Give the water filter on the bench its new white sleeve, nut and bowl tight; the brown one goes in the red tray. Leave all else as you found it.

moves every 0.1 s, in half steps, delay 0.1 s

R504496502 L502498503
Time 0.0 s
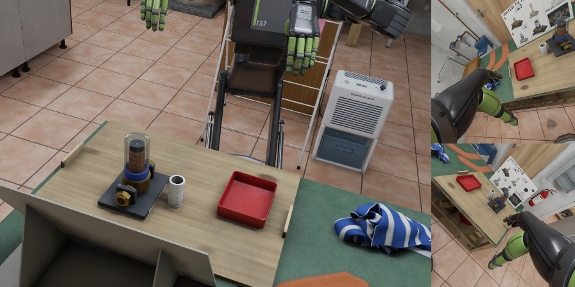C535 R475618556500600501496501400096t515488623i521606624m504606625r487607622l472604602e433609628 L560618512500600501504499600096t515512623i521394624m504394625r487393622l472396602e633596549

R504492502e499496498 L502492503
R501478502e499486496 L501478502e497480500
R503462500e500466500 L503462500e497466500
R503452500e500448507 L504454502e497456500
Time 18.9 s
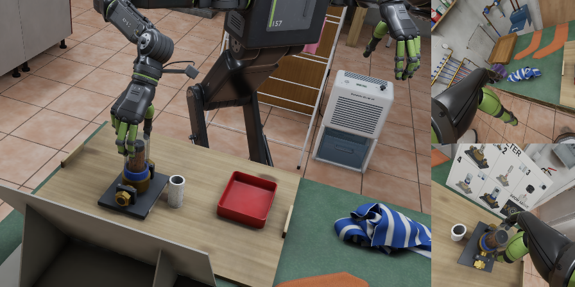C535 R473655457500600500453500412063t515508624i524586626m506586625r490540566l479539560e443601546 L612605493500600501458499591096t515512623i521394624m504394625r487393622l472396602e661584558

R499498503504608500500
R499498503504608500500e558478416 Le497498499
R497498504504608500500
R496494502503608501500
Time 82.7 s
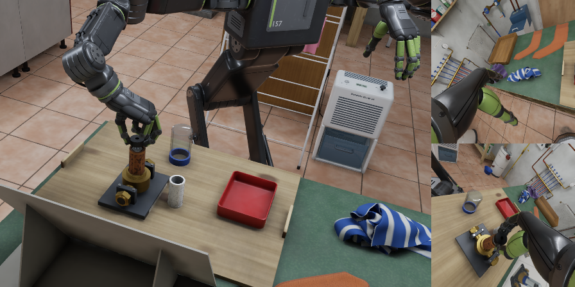C535 R473652457501600500598499518025t515526624i524565625m507565625r490543556l478541551e458596523 L612605493500600501458499591096t515512623i521394624m504394625r487393622l472396602e661583559

R482466533500526500500
R466480556500548500500
R454502572499570498500
R448520582501586497500e439582648
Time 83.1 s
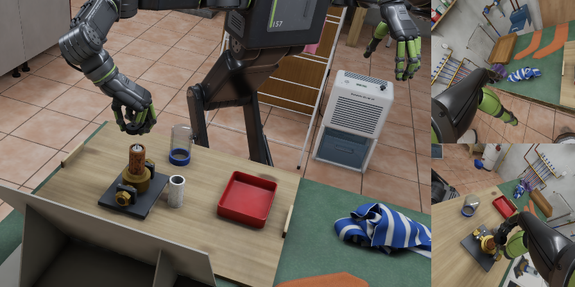C535 R469647463499600500600501498025t515526624i524565625m507565625r490543556l478541551e449598535 L612605492500600501458499591096t515512623i521394624m504394625r487393622l472396602e661583559

R444528584501594497500e461588657
R446534583501598497500e482574654
R448540582501598497500e498550647
R450550577501598497500e512534638
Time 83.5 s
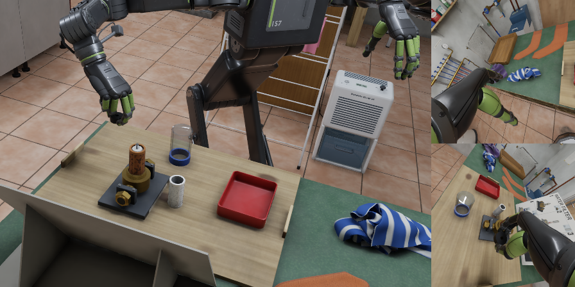C535 R456653481499600500575501434025t516526624i524565625m507564625r490543556l478541551e439615569 L611605493500600501458499591096t515512623i521394624m504394625r487393622l472396602e661584559

R459566563502596499500e519522615
R470580549502594499500e521520583
R482586528501582497500e519526544
R494588511501566497500e508516512
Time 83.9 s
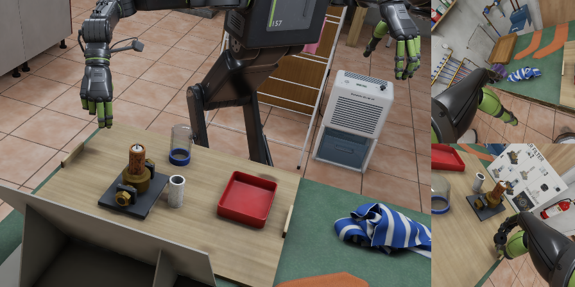C535 R446668495499600500510500401025t516526624i524565625m507564625r490543556l478541551e443621595 L612605493500600501458499591096t515512623i521394624m504394625r487393622l472396602e661584559

R503570501502540499500e497496493
R502546499500516500500e491482486
R501524502e493486490
R502512504
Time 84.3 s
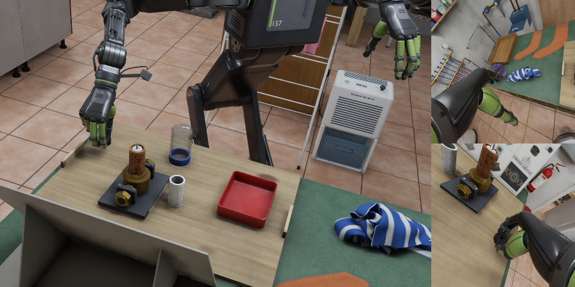C535 R445683496500600500477500403025t516526624i524565625m507564625r490543556l478541551e443621595 L612605493500600501458499591096t515512623i521394624m504394625r487393622l472396602e660583558

R501504502
hold
Rt501524493m499490497
hold
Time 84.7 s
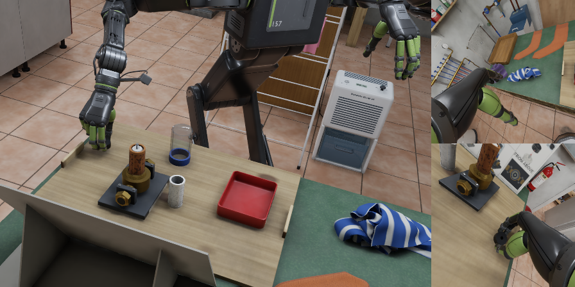C535 R445686496500600500477500403025t516526624i524565625m507564625r490543556l478541551e443621595 L612605493500600501458499591096t515512623i521394624m504394625r487393622l472396602e660584558

hold
hold
R501498502500502500500
R501500502
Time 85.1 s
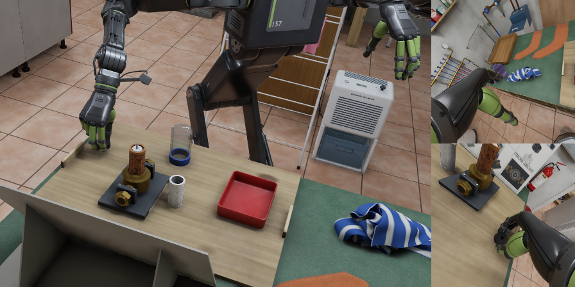C535 R445686496500600500477500403024t514526624i524566625m506565626r490543556l478541551e443621595 L612605493500600501458499591096t515512623i521394624m504394625r487393622l472396602e660584558

R504504503
R501508502
R501508502
R501508502
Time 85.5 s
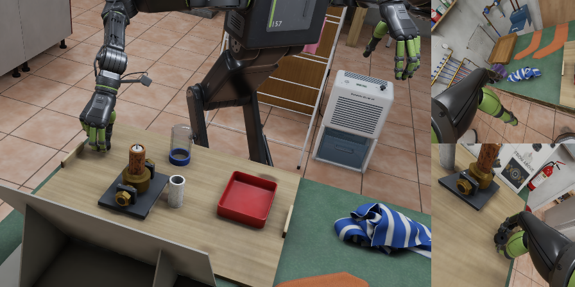C535 R445687496500600500476500403024t514526624i524566625m506565626r490543556l478541551e443622595 L612605493500600501458499591096t515512623i521394624m504394625r487393622l472396602e660584558

R503508501
R503510501
R501510502
R501496502
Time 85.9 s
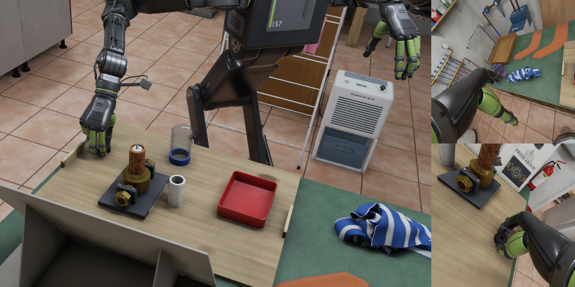C535 R445689496500600500477499403024t514526624i524565625m506564626r490543556l478541551e443623594 L612605493500600501458499591096t515512623i521394624m504394625r487393622l472396602e660584558

hold
R501498502
hold
hold
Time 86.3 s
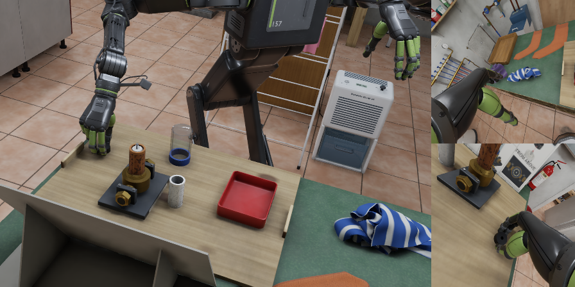C535 R445689496500600500477500403024t514526624i524565625m506565626r490543556l478541551e443622594 L612605493500600501458499591096t515512623i521394624m504394625r487393622l472396602e660584558

hold
hold
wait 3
Rt502517496i498491498m500492497
R501498502500502500500t501505499i499497499m500498499
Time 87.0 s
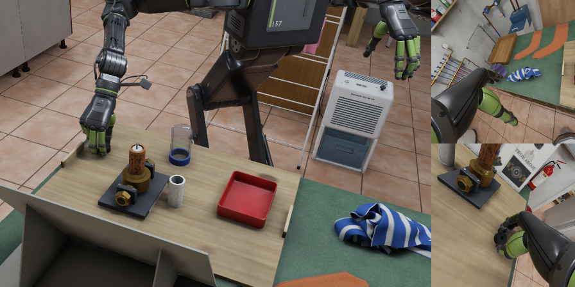C535 R445689496500600500477500403024t514526624i524565625m506565626r490543556l478541551e443622594 L612605493500600501458499591096t515512623i521394624m504394625r487393622l472396602e660584558

Rt500499500i500501500m500501500
R501496502500502500500t500497500i500503500m500504500
R501492502t500496500i500505500m500507500
R503486501t500487499i500514499m500516499r500500503l501498503
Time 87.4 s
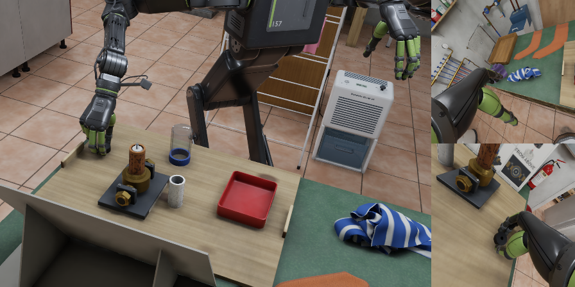C535 R445689496500600500475500403029t514523624i524568626m506567626r490543556l478541551e443622595 L612605493500600501458499591096t515512623i521394624m504394625r487393622l472396602e660584558

R503474501500498500500t500491500i500511500m500511499r500500504l500498505
R501460502500496500500i500506500r500499504
R501440502t501500500m501500500r500497504e496480506
R501422502r500498505l501500502e497480508
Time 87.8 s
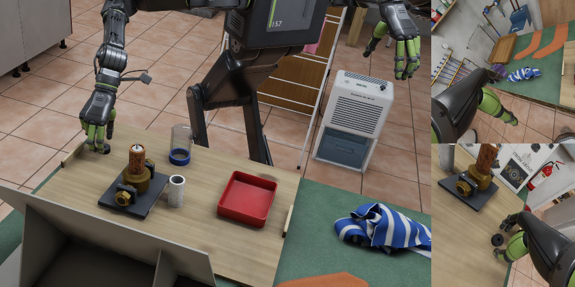C535 R445684496500600500476500403052t514513624i524580625m506580625r490542560l478539555e442620595 L612605493500600501458499591096t515512623i521394624m504394625r487393622l472396602e660584558

R503416496r500498503e495478503
R510416489r500500502l501500502e492480488
R523422474r500500502l500500502
R531428459
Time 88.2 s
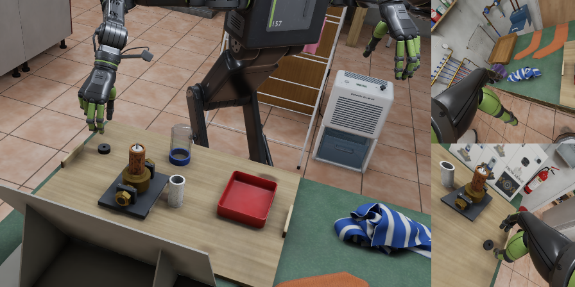C535 R446666495500600500477500403051t515514624i524579625m507579625r490540565l479539558e441615595 L612605493500600501458499591096t515512623i521394624m504394625r487393622l472396602e660584558

R541438446
R548448438e489484419
R554454431e493488410
R556458427500502500500
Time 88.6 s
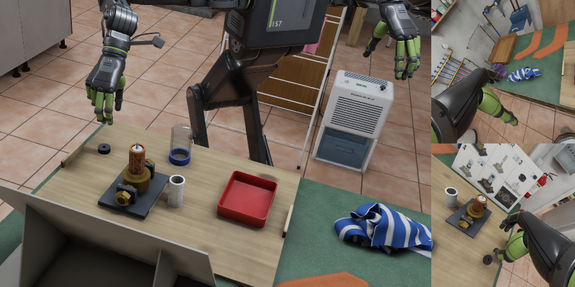C535 R454653483500600500476500403051t515514624i524579625m507579625r490540566l478539559e438611581 L612605493500600501458499591096t515512623i521394624m504394625r487393622l472396602e660584558

R556462425
R555466428
R551476434
R544490444
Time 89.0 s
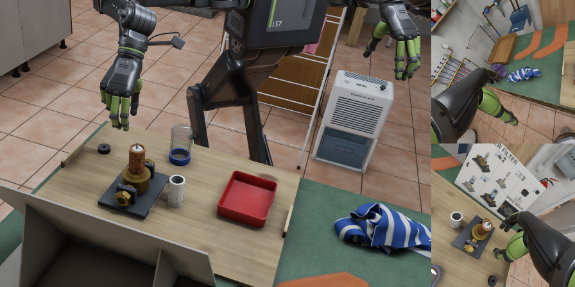C535 R467645466500600500475500403051t515514624i524579625m507579625r490540566l478539559e439606560 L612605492500600501458499591096t515512623i521394624m504394625r487393622l472396602e660584558

R528506465
R514516487
R504514498
R501508502
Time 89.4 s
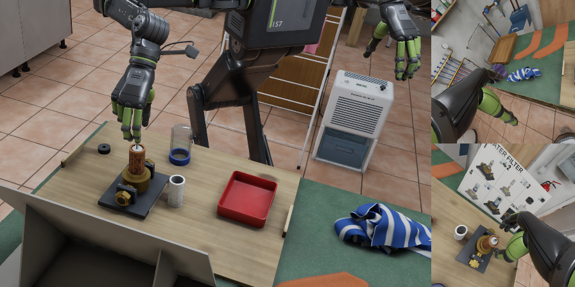C535 R474646457500600500475500403051t515514624i524579625m507579625r490540566l478539559e442602550 L612605492500600501458499591096t515512623i521394624m504394625r487393622l472396602e660584559

hold
hold
hold
hold
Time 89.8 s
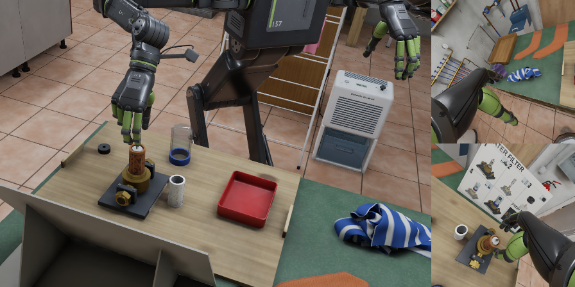C535 R473647457500600500475500403051t515514624i524579625m507579625r490540566l478539559e442602550 L612605493500600501458499591096t515512623i521394624m504394625r487393622l472396602e660584559

hold
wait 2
R496510502
R494526501
R495540503
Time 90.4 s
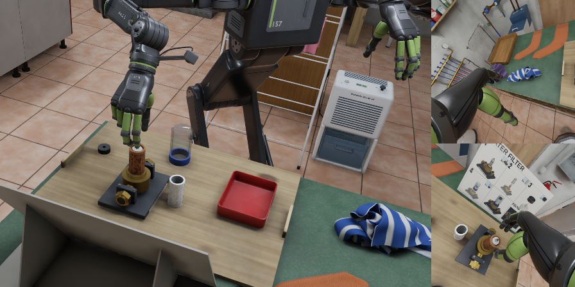C535 R473649457500600500475500403051t515514624i524579625m507579625r490540566l478539559e442602550 L612605493500600501458499591096t515512623i521394624m504394625r487393622l472396602e660584559

R499546503
R501540502
R502528504500500500500t500506500i499494500m500494500
R502516504t500512500i499488500m500488500
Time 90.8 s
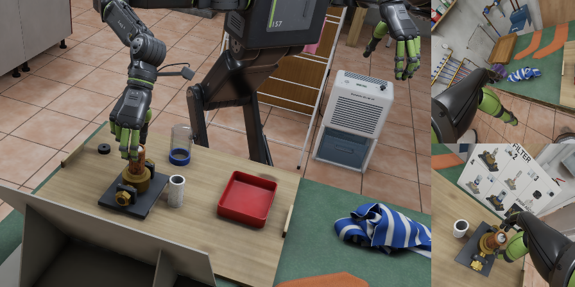C535 R472659457500600500476500403050t515514624i524579625m507579625r490540566l478539559e442602550 L612605493500600501458499591096t515512623i521394624m504394625r487393622l472396602e660584559

R502506504t500511500i500489500m500489500
R501500502t500505499i500498499m500498499r500500499
Rt501512498i499495499m499496498r500500497l501500498
Rt502520495i499491498m499492497
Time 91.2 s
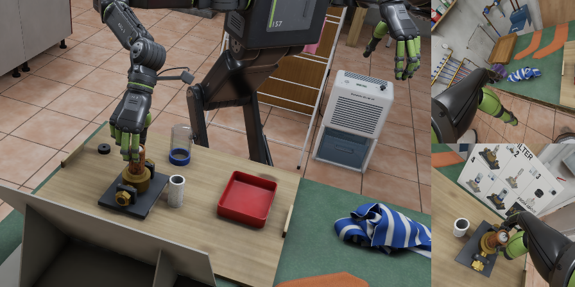C535 R472661457500600500476500403033t515523624i524571625m507570625r490540566l478539559e442602549 L612605493500600501458499591096t515512623i521394624m504394625r487393622l472396602e660584559

R502498504t502520495i499489498m499491497r500500497l501501497
R502494504t502521494i499487497m500489497r500500497
R501476502r500500497l500500498
R501454502501500502500r500500497l500500498
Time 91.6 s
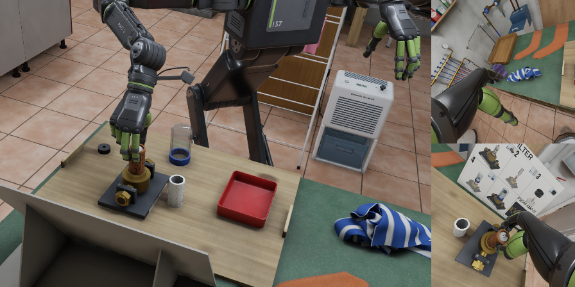C535 R472660457500600500475500403029t515525624i524570625m506569625r490540562l479540556e442602550 L612605493500600501458499591096t515512623i521394624m504394625r487393622l472396602e660584559

R502436504r500500497l500500498e502504499
R502428504e502508499
R501428502r500501498l500501498
R503428501
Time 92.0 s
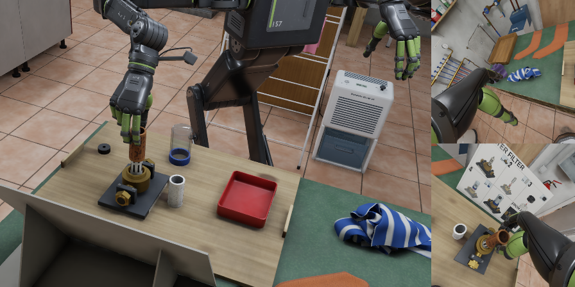C535 R472647457499600500475500403029t515525624i524569625m506568625r490540559l479540553e442603550 L612605493500600501458499591096t515512623i521394624m504394625r487393622l472396602e661584559

R512434503500498500500
R526442503500496500500r500501498l500501499
R554470508500490500500
R582500510500482500500
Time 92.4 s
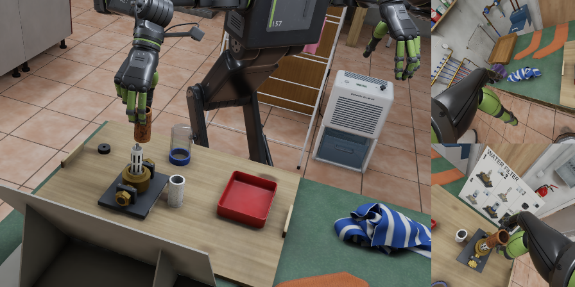C535 R476634457500600500477500403029t515525624i524569625m506568625r490541557l478542551e443602547 L612605493500600501458499591096t515512623i521394624m504394625r487393622l472396602e661584559

R596520512500476500500r499502499
R601530512500474500500
R601532512500476500500
R603532511500476500500
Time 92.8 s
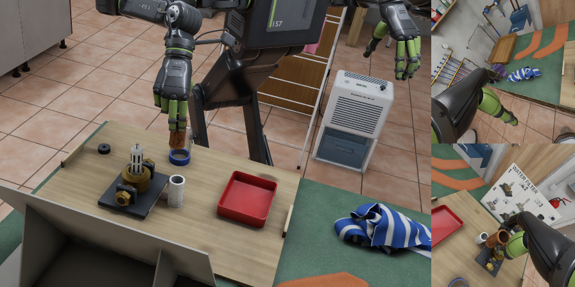C535 R498639459499600500495500400029t515525624i524569625m506568625r490543556l478542551e445600541 L612605493500600501458499591096t515512623i521394624m504394625r487393622l472396602e661584559

R601532512500476500500
R600532511499474498500
R598538511499474498500
R589544511500476500500e539492451 Le497498499
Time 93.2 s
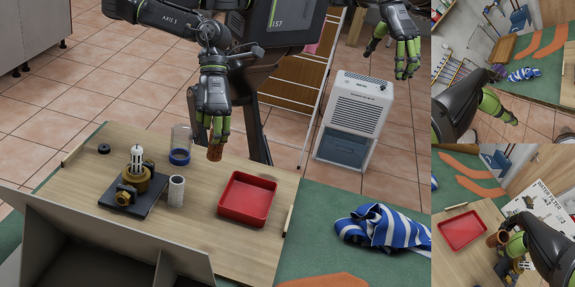C535 R520647461499600500515500401029t515525624i524569625m506568625r489543556l478542551e451598531 L612605493500600501458499591096t515512623i521394624m504394625r487393622l472396602e660584558

R573554510500480500500
R556558507499486498500
R534552506499492498500
R513534505
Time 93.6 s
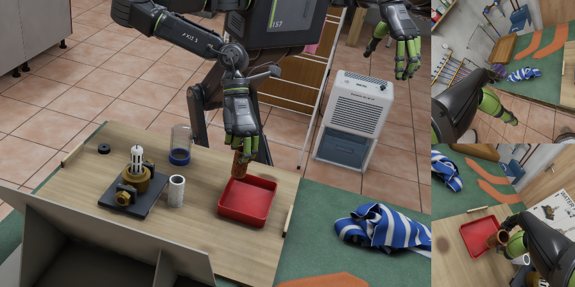C535 R535660462499600500528500404029t515525624i524569625m506568625r489543556l478542551e459598521 L612605493500600501458499591096t515512623i521394624m504394625r487393622l472396602e660583559

R504518505500500500500
R502508504
R501502502
hold
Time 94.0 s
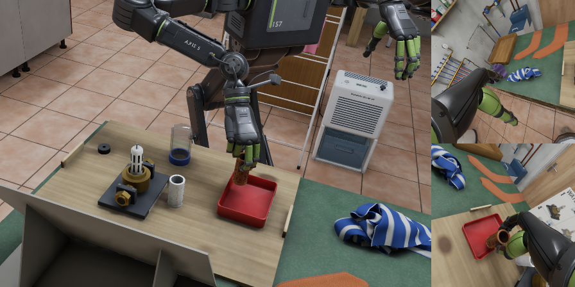C535 R536664462499600500528500404029t515525624i524569625m506568625r489543556l478542551e461599520 L612605493500600501458499591096t515512623i521394624m504394625r487393622l472396602e660583559

hold
R501510502
R499524503499500498500
R500532504
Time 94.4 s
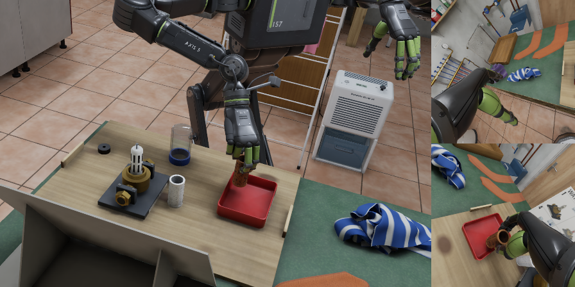C535 R536667462500600500529500404029t515525624i524569625m506568625r489543556l478542551e461599520 L612605493500600501458499591096t515512623i521394624m504394625r487393622l472396602e660583559

R499534503
R501530502
R502522504
R502514504
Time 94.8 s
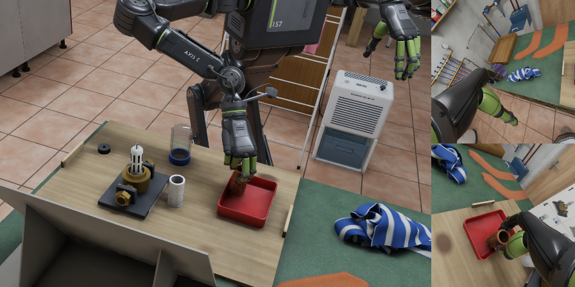C535 R536674462500600500529500404029t515525624i524569625m506568625r489543556l478542551e462602519 L612605493500600501458499591096t515512623i521394624m504394625r487393622l472396602e660583559

R501508502
hold
hold
hold
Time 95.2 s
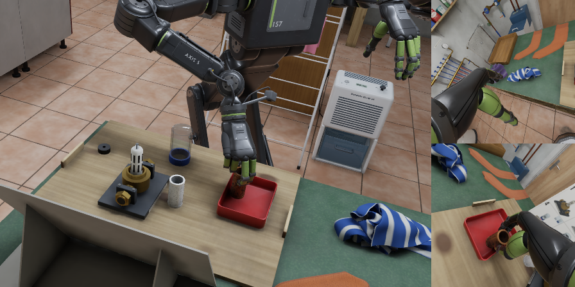C535 R536676462500600500529500404029t515525624i524569625m506568625r489543556l478542551e462602519 L612605493500600501458499591096t515512623i521394624m504394625r487393622l472396602e660583559

R501500502501502502500t501517496i498491498m500493498
Rt500506499i499497499m500498499
Rt500499500i500501500m500501500
R500498504500502500500t500497500i501503500m500503500
R500494504t500495500i500505500m500505500
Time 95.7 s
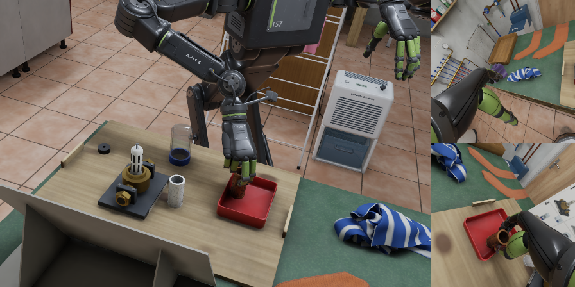C535 R536676462500600500528500404032t515523624i524570625m506569625r489543556l478542551e462602518 L612605493500600501458499591096t515512623i521394624m504394625r487393622l472396602e660583559

R499488503t500491500i500510500m500510500r500498504l501498503
R501470502i500507500m500508500r500499504l500499503
R499454503t500496500m500504500r500498507l500499504
R484440499498508501500r500500504e485480511
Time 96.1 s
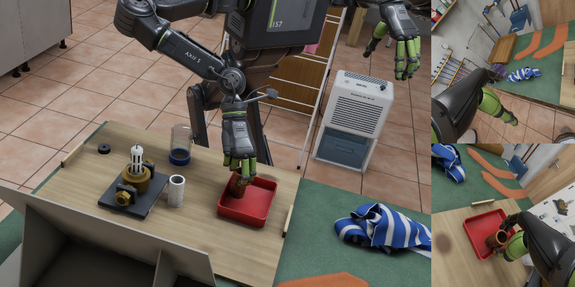C535 R536673462500600500527500404049t515515624i524579625m506579625r490541559l478541554e462602519 L612605492500600501458499591096t515512623i521394624m504394625r487393622l472396602e660583559

R463436491500518500500r500500503
R435454480500524500500r500500502l500500502
R409474472500528500500r500500502
R397484469500530500500r500500502
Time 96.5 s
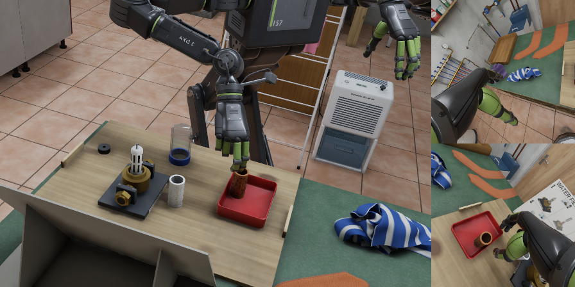C535 R527661459500600500515500401050t515514624i524580625m506579625r490541563l478540556e457598524 L612605493500600501458499591096t515512623i521394624m504394625r487393622l472396602e661583559

R397490469500530500500l501500501
R404500470500528500500r500499501
R417510475499522503500
R444518484499514503500l500499501
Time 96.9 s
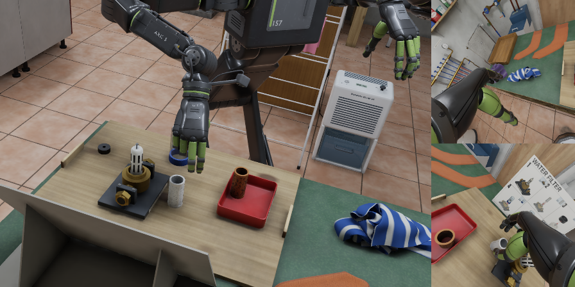C535 R505660452501600500493500400050t515514624i524580625m506579625r490541565l478540558e451599531 L612605493500600501458499591096t515512623i521394624m504394625r487393622l472396602e661583559

R474522492
R491518500
R499510503l501500501
hold
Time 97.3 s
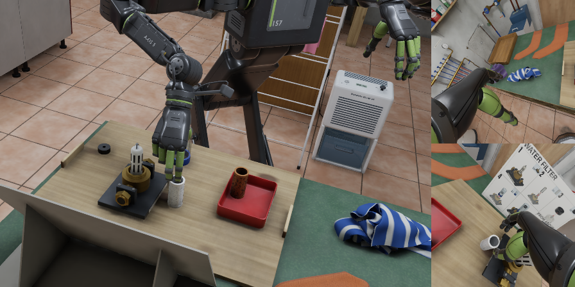C535 R497665449500600500487500401050t515514624i524580625m506579625r490540566l478539559e450600533 L612605492500600501458499591096t515512623i521394624m504394625r487393622l472396602e661583559

hold
R501498502
hold
R502500504
R503508507
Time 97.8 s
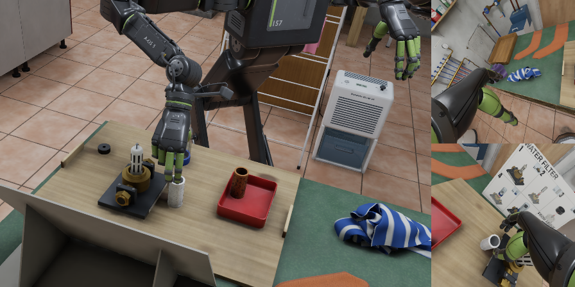C535 R497666449499600500487500401050t515514624i524580625m506579625r490540566l479539560e450600532 L612605493500600501458499591096t515512623i521394624m504394625r487393622l472396602e661583559

R506520508499500498500
R505532506
R502538504
R501532502
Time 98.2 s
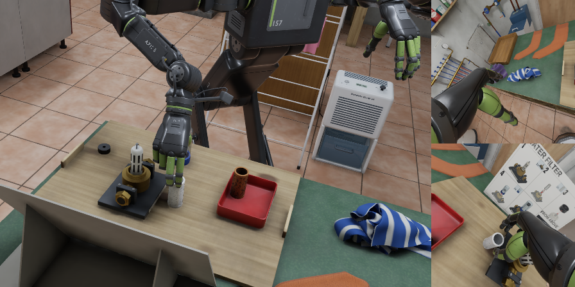C535 R497670450500600500487500401050t515514624i524580625m506579625r490540566l479539560e451601532 L612605493500600501458499591096t515512623i521394624m504394625r487393622l472396602e661583559

R501522502t500506500i500494500m500494500
R499512503t500512500i500488500m500488500
R502506504t500508500i500492500m500492500
R502500504t500506499i499498499m500498499l500500499
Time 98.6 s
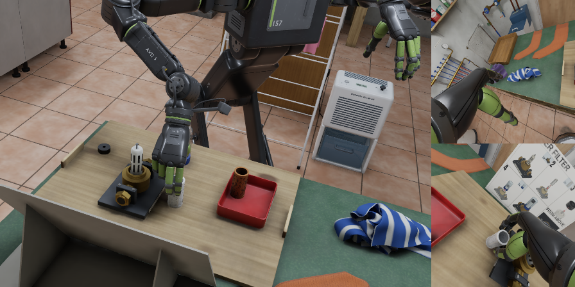C535 R497676450500600500487500401039t515520624i524573625m506573625r490540566l479539560e452601531 L612605492500600501458499591096t515512623i521394624m504394625r487393622l472396602e661583559

Rt501513497i499495499m500496498r500500497l500500497
Rt502521494i499490498m500491497
Ri499489498m499490497r500500497l501500497
R501494502t502520495i499488497m499489497r500500497l501501498
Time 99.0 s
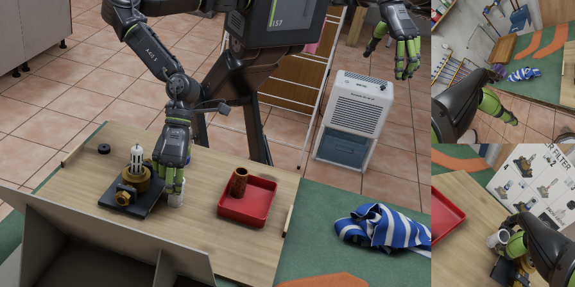C535 R497677450500600500487500401030t515526624i524571625m506570624r490540564l479539557e452602531 L612605493500600501458499591096t515512623i521394624m504394625r487393622l472396602e661583559

R501472502l501501498
R501448502501500502500r500500497l500500498
R502426504t501520494l500500498
R504414503500500500500m500491497r500501497l500500498
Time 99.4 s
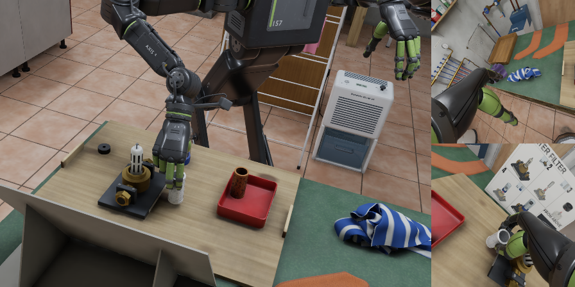C535 R497671450500600500487500401029t515525624i524570625m506569625r490540560l479540554e451601532 L612605492500600501458499591096t515512623i521394624m504394625r487393622l472396602e661583559

R501408502500502500500
R495408504500504500500r500501498l500501498
R484408508500506500500
R469412510500508500500
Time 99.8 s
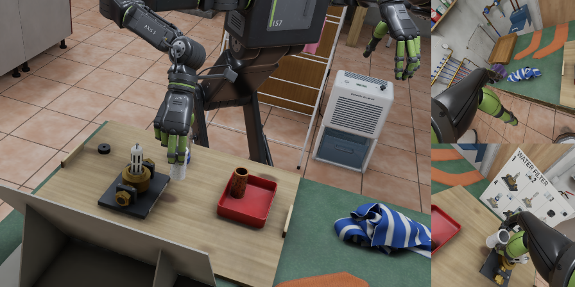C535 R497652450500600500485500401029t515525624i524570625m506569625r490541558l478541552e449599534 L612605493500600501458499591096t515512623i521394624m504394625r487393622l472396602e661583559

R448420516500508500500r500501499l500501499
R428432521500508500500e481508535
R418450523500510500500e481516540
R421468524500508500500r500502499e482518537 Le496504497
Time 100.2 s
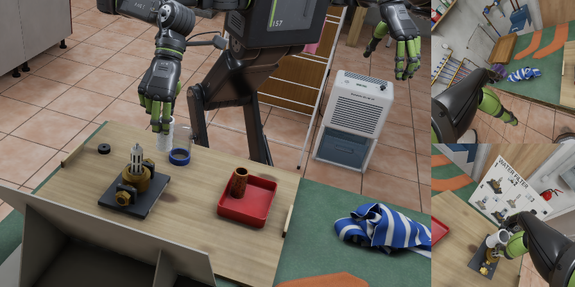C535 R486635453500600500479500402029t515525624i524570625m506569625r490542556l478542551e446599541 L612605492500600501458499591096t515512623i521394624m504394625r487393622l472396602e661583559

R446492517500504500500
R473512508
R491518504
R499510503
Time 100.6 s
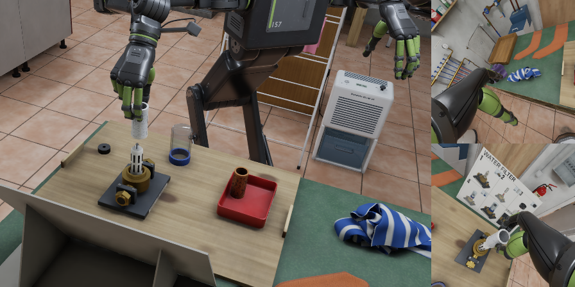C535 R473633456501600500475500403029t515525624i524570625m506569625r490543555l478542550e443602547 L612605493500600501458499591096t515512623i521394624m504394625r487393622l472396602e660584559

hold
hold
hold
R499508507
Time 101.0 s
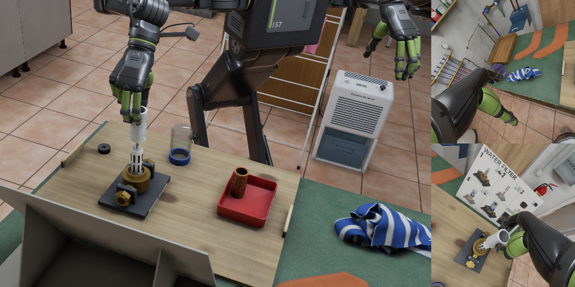C535 R473635456500600500475500403029t515525624i524570625m506569625r490543555l478542550e442602548 L612605493500600501458499591096t515512623i521394624m504394625r487393622l472396602e660584559

R495518509499502503500
R496526506
R500528504500500500500
R502524504
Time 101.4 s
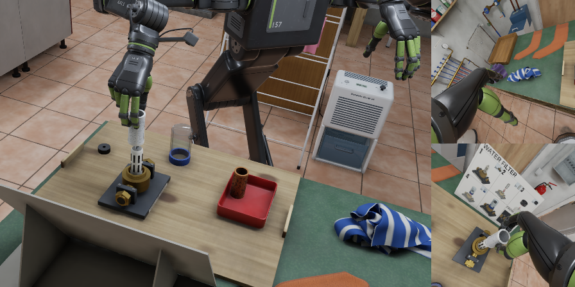C535 R472639457499600500474499403029t515525624i524570625m506569625r490543555l478542550e442602549 L612605493500600501458499591096t515512623i521394624m504394625r487393622l472396602e660584559

R502518504
R502514504
R501508502
hold
